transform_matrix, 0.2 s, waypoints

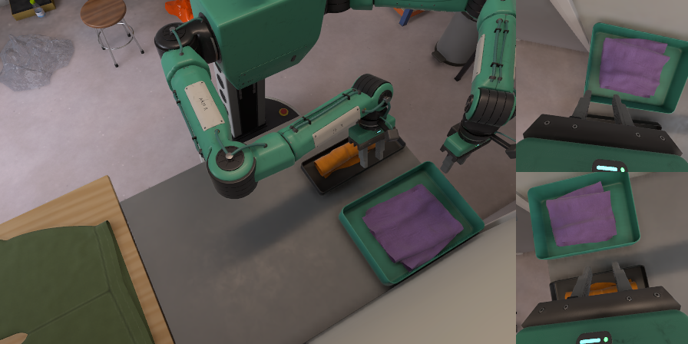R 538 84 924, 41 0 -91, 0 -100 0, 40. L 660 245 951, 17 0 -99, 0 -100 0, 40. Base. Camera 776 -379 1767, -38 19 -91, 48 88 -2
right matrix: 0.911 -0.004 0.413 0.538 -0.005 -1.000 0.001 0.084 0.413 -0.003 -0.911 0.924; gripper: 0.040
left matrix: 0.986 0.001 0.167 0.660 0.001 -1.000 0.001 0.245 0.167 -0.001 -0.986 0.951; gripper: 0.040
base: 0.000 0.000 0.000

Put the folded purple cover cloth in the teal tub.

right matrix: 0.914 -0.009 0.405 0.530 -0.007 -1.000 -0.007 0.068 0.405 0.003 -0.914 0.928
left matrix: 0.987 0.001 0.160 0.648 0.001 -1.000 -0.001 0.245 0.160 0.001 -0.987 0.959
